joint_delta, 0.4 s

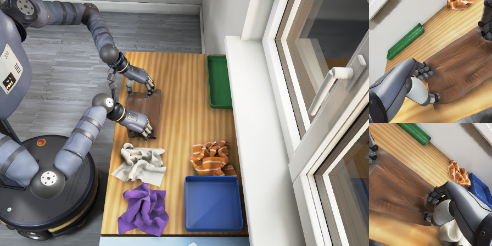R joints 65 21 -83 102 31 -78 74, 533 20 776, 1 5 -100, 99 16 2, 29, tips 15 25 124, 21 69 125, 4 69 125, -13 70 121, -28 72 109. L joints 40 52 -56 123 28 -82 70, 494 207 777, 2 -5 -100, -99 -15 -1, 51, tips 15 -13 125, 21 -79 126, 4 -79 125, -13 -81 121, -28 -82 109. Torso joints 592. Base. Camera 755 -698 1846, -4 59 -80, 99 14 5

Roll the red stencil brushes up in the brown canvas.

R498502500507499495503515t499491500i500509500m500506500r500506500l500505500 L497501499503500499502511t500505499i500493499m500493500r500497500l500496500 B500500500
